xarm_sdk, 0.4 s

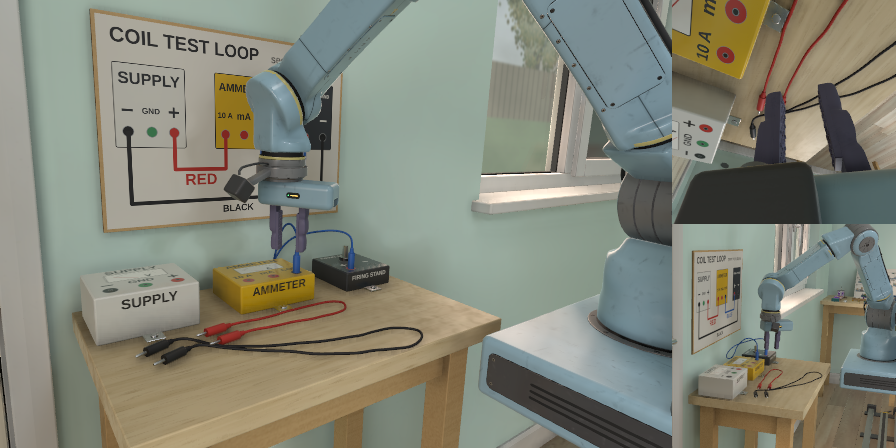R 411 374 115, 4 -1 -100, -78 -63 -2, 25. Camera -141 685 264, 79 -58 -19, -59 -81 4
arm.set_servo_cartesian([410.9, 374.4, 115.3, -178.8, -1.8, -50.9])
arm.set_gripper_position(291)

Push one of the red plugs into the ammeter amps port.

arm.set_servo_cartesian([408.1, 397.9, 103.7, -179.2, 19.7, -74.7])
